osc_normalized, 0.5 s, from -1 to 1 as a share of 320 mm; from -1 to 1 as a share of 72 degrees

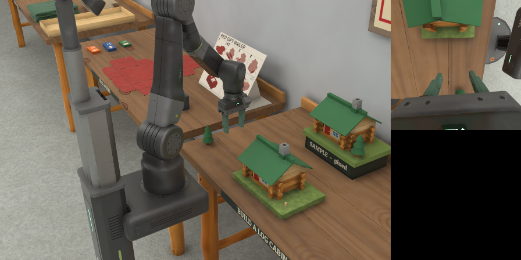R 389 71 155, 0 -1 -100, -99 -10 0, 62. Base. Camera -432 -1228 1036, 39 77 -50, 88 -47 -4

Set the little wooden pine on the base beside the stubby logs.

[-0.056, 0.394, -0.162, 0.002, 0.000, 0.030, -0.13, 0.000, 0.000, 0.000]
